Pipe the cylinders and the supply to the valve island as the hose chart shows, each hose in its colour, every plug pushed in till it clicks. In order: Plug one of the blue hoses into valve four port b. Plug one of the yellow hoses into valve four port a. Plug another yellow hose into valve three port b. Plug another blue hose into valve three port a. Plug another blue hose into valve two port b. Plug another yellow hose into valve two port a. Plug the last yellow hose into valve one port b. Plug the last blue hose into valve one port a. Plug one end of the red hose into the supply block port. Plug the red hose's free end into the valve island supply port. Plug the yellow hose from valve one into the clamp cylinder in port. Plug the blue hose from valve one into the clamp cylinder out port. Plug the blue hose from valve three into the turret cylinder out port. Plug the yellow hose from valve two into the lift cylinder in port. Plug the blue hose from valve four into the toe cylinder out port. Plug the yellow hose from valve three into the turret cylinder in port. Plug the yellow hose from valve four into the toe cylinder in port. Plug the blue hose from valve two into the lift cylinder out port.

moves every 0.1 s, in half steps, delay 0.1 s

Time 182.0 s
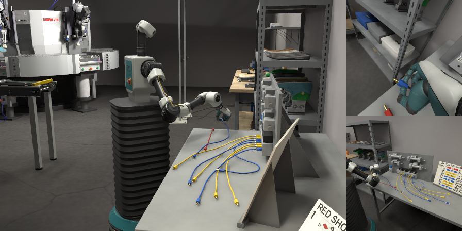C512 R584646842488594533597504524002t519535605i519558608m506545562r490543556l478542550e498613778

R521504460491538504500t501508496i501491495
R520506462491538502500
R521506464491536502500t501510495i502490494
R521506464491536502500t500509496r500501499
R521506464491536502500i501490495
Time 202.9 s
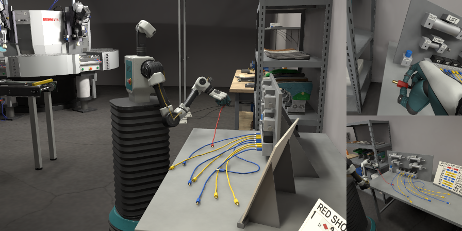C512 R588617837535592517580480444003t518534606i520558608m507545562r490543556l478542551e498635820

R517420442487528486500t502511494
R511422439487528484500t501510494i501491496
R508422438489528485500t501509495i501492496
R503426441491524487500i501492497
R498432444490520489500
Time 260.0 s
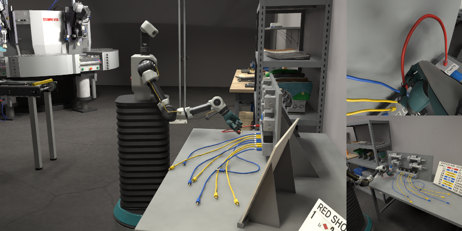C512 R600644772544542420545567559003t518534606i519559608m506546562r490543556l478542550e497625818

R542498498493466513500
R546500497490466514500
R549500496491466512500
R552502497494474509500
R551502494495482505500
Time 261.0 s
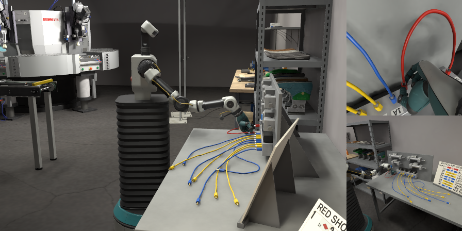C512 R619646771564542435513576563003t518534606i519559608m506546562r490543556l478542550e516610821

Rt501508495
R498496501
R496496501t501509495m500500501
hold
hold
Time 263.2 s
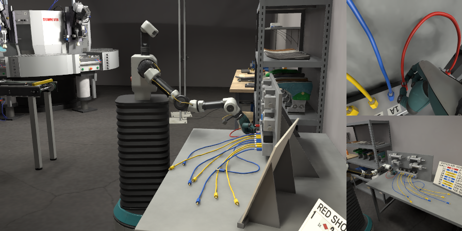C512 R625647770576535445510577564003t518534606i518558608m506546562r490543555l478542550e517608818

hold
Rt500511494i502490494r500500501
Rt500513493i502488493
Rt501515491i503486491
Rt501517491i504485491
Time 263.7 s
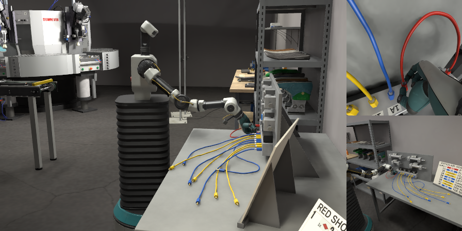C512 R625646770576535445510576564003t519534606i518558608m506546562r490543556l478542550e518607818

R502492507t500515491i503486491
R504488509t500513493i503488493
R504488507t499512494i502489494
R505492505t499510495i500490495
Ri498491495
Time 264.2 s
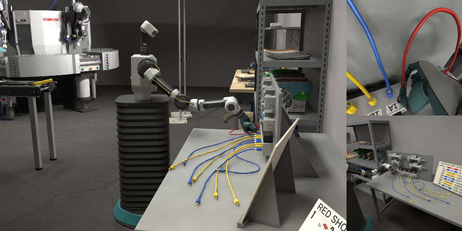C512 R626646770576535445510577563003t518534606i520558608m506546562r490543556l478542550e518607819

Rt500509495i501491495
Ri501492495
Rt500508496
hold
Rt500511495i502490495l501499501
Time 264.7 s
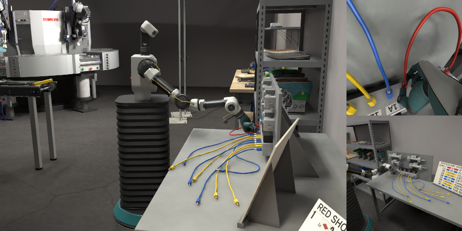C512 R626646770576535445510577563003t519534606i518558607m506546562r490543556l478542550e519606819

Rt501517490i503485490m500499501r500500501
R505494503t501520488i504482488
R510494502t501521487i503481487
R512494503r500500499
R516494502i504481488m500501499
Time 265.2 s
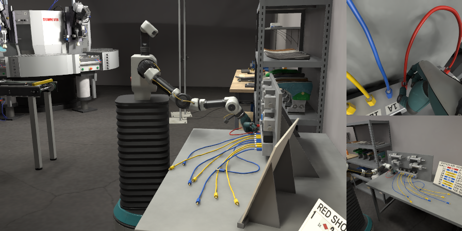C512 R627645770576535445510577564003t519534606i519558607m507545563r490543557l478541551e520605819

R518494502
R522494502
R522494502
R520496501
R518496502
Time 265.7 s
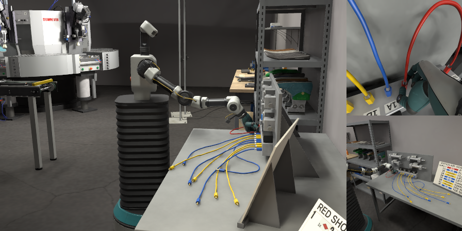C512 R629645770576536445510577563003t520534606i518558607m506546562r490543556l478541551e524600820

R518496502499500498500
hold
hold
hold
R514496503
hold
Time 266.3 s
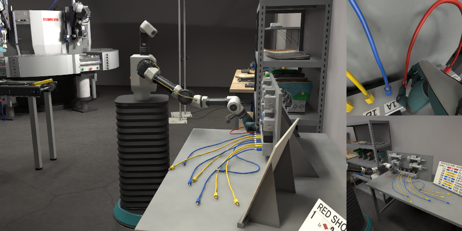C512 R629645770576535445510577563003t521534606i518558607m506546562r490543556l478541551e524600821

hold
R503496503
R495496503
R491496504
R488496505
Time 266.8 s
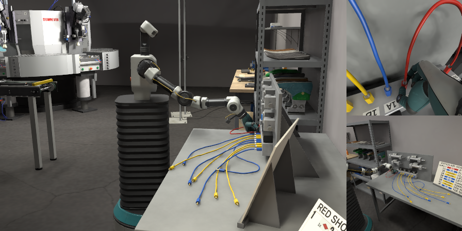C512 R629645770576534445511577563003t520534606i518558607m506546562r490543556l478541551e522603820

hold
Rt500521486i504481486
hold
hold
hold
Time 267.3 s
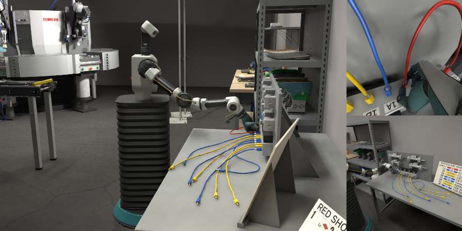C512 R629645770576534445511577563003t520534607i519558608m506546562r490543556l478541551e521604820

R495498503t501511494i502489494
R500498502t501500500i500499500
Rt500498500i499502500
Rt500495500i499504500
Rt499492500i498509499m500499503r500499502l500499502
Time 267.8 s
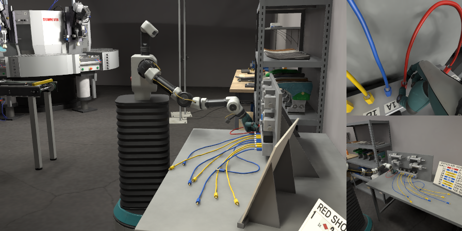C512 R629645770576534445511577563005t520532607i519559609m506546562r490543556l478541551e522603820

Rt498492501m500498507r500498504l501497503
Rt498498500i499504500m500498507r500499503l500499505
R495492505m500499507r500499506l500499503
R484484513502506499500m500500505l500500502
R474474520503510495500t500501499r500499505l500500502
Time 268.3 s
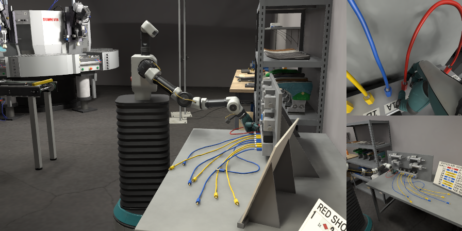C512 R629645770576535445511577563014t518526607i517567608m506543570r490541561l478539556e522603820

R461468523504516493500i500500499r500500502
R453462521506520491500m500500501r500500502l500500502
R443456514507524487500
R436452508508530485500l501500502
R431452503510534486500
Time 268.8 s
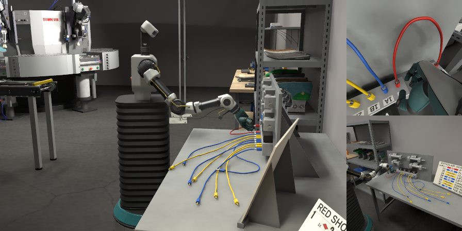C512 R619637774569533436525572564013t518527606i518567607m506543574r490540566l478539558e509616819

R433454497510534484500
R432460491510534484500
R435464488510534484500
R436468486510536484500
R438472484510536486500
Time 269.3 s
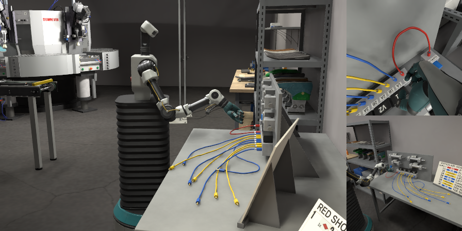C512 R599626772550531419556559557013t518527606i518567607m506543574r490540566l479539560e491624812

R437476482510534486500
R437482480510534484500
R438490478510534484500
R440496476510536486500
R440504475510536486500
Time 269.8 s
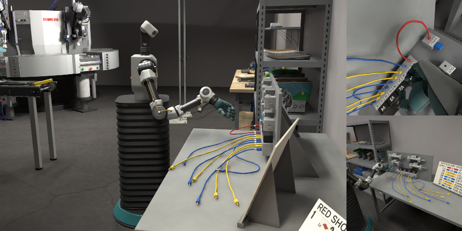C512 R583623767530534411577547543013t518527606i518567607m506543574r490540566l479539560e481624805

R443512473510534484500
R445520474510534484500
R447526472510536486500
R450530471510536486500
R452532471510534484500
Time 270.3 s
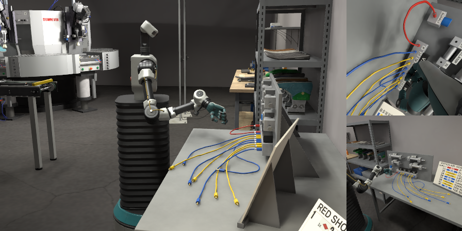C512 R568627759506540409593532520013t518527606i518567607m506543574r490540566l479539560e469621798

R450536471510534484500
R448538470510534486500
R446538468510534486500
R442538467512534485500
R437536465512536485500
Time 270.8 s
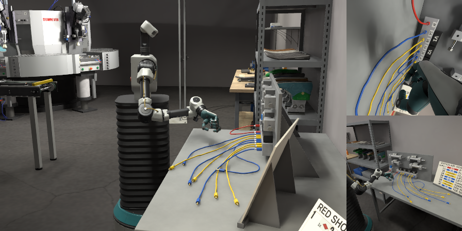C512 R553638751484550415598518493013t518527606i518567607m506543574r490540566l479539560e459617793

R429534463510536486500
R422528459510532486500
R423518462509528488500
R452506479506518493500
hold
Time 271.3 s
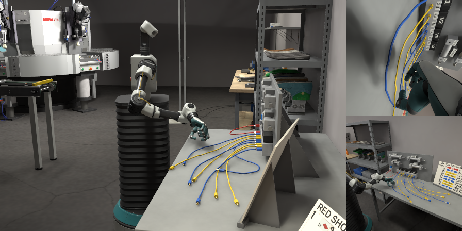C512 R534647740468560427594507466013t518527606i518567607m506543574r490540566l479539560e448598779

hold
R503496503
hold
B501496497
B501488494
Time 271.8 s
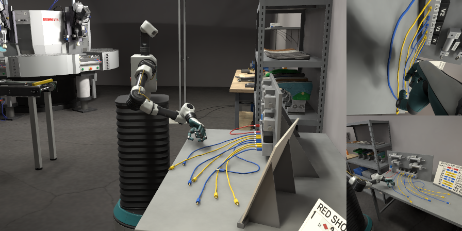C512 R532647740466561429592507462013t518527606i518567607m506543574r490540566l479539560e448594777

B502480490
B503472486
B503466482
B503460479
B504455477
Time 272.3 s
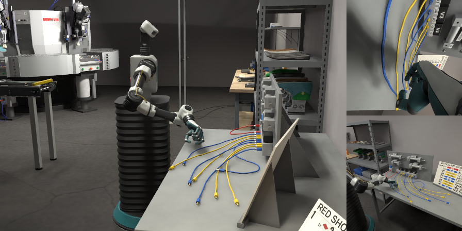C512 R526647725463561430591507458013t518527606i518567607m506543574r490540566l479539560e444594766

B504453476
B504452475
B504452476
B504454477
B504457478
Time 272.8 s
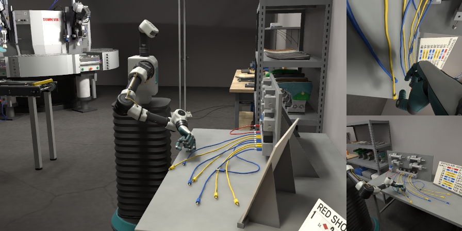C512 R512647694457562434587507451013t518527606i518567607m506543574r490540566l479539560e434594742

B503462480
B503469484
B502476487
B502483491
B501491495
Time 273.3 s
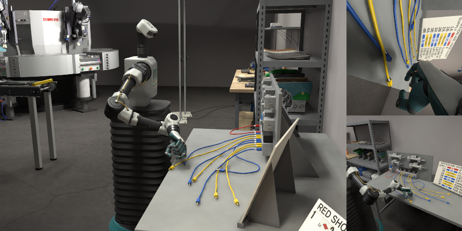C512 R499648671453562437583507445013t518527606i518567607m506543574r490540566l479539560e425594725

hold
hold
hold
hold
hold
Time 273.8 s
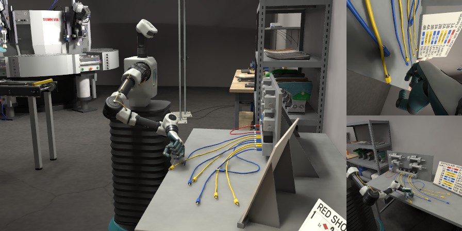C512 R498647669452561437583507444013t518527606i518567607m506543574r490540566l479539560e424594723

hold
hold
hold
R503516503
R503538503
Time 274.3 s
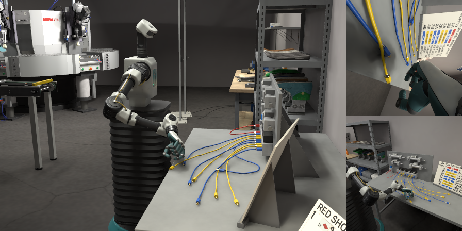C512 R498647669452562437583507444013t518527606i518567607m506543574r490540566l479539560e424594723

R503550503498502500500
R503546503
R503536503
R501526502
R501514502
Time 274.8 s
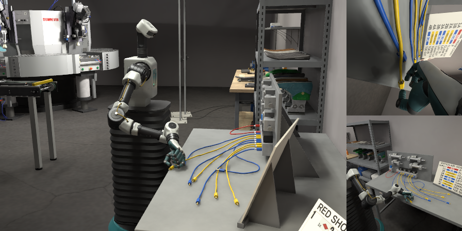C512 R499659669452561437582506443013t518527606i518567607m506543574r490540566l479539560e427614736

hold
Ri500500501
hold
Rt500505501i501496501
Rt500505500i501495500
Rt500504500
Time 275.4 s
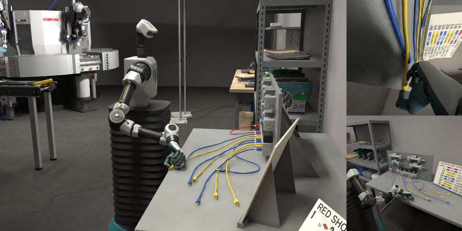C512 R499660669452561437582506443012t518528606i517566608m506543574r490540566l479539560e427614736

Rt500502500i501495500
Ri500495500
Rt500502500i500495500
Rt500501499i500497499
Rt501510494i502491494m500500498r500500497l500500498
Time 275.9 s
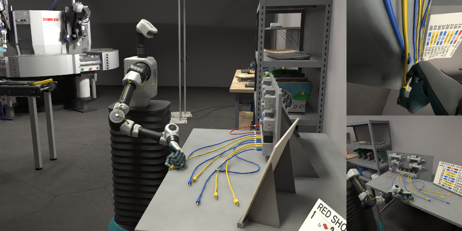C512 R499660669452561437582506443005t518532607i518560608m507543574r490540566l479539560e427614736

Rt502517490i503484490m500500497
Rt503518489i504483489m500500497r500500497l501500497
Rt502520489i503481489m500500497r500500497
Rm500500497l501500497
Rm500500497r500500497
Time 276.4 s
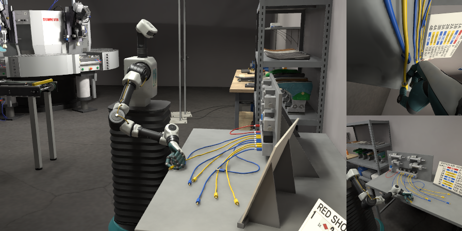C512 R499660669452561437582506443002t518534606i519559607m507543570r490540563l479539557e427614736

Rt502520487m500500497r500500497l500500498
Rm500500497l500500498
Rm500500497r499501497l500500498
hold
Rm500501498l500501499
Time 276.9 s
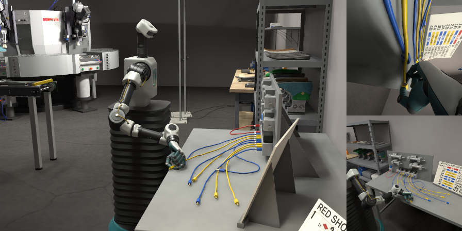C512 R499660669452561437582506443002t518534606i519559607m507543566r490540559l479539553e427614736

R498496501
R498488501m500501498r500501499l500501499
R500478502
R503470503500498500500t501516490i502484490m500501499r500501499l500501499
R510466511500496498500t500511493i501488493m500501499r500501498l500501499
